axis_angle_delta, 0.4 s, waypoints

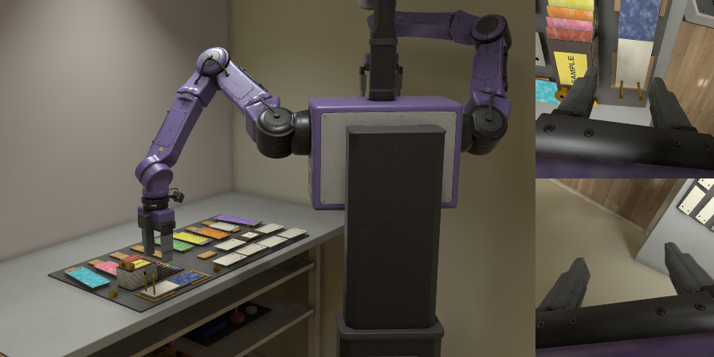R 483 -75 462, 0 0 -100, 0 100 0, 94. L 103 553 105, 0 0 -100, -69 -72 0, 64. Base. Camera -1448 280 678, 97 -1 -24, -1 -100 -1

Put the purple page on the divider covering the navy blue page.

right position: 0.1 0.0 0.0; rotation: 0.76 0.54 -0.36 0.1
left position: 15.6 -5.1 -0.3; rotation: -0.01 -0.01 -1.00 21.8
base: 0.0 0.0 0.0
